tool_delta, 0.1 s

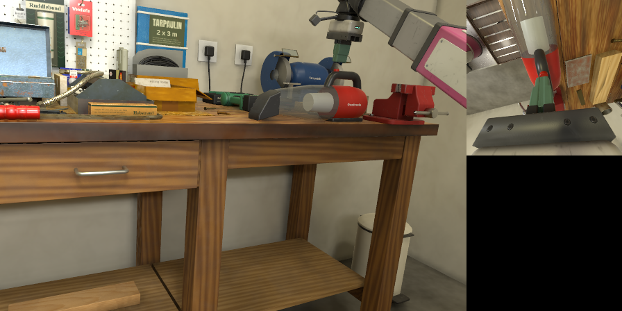R 310 -70 1159, -4 100 9, -41 -10 90, 0. Camera 1016, 2 21 98, 100 -7 0

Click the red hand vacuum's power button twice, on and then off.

R504501505
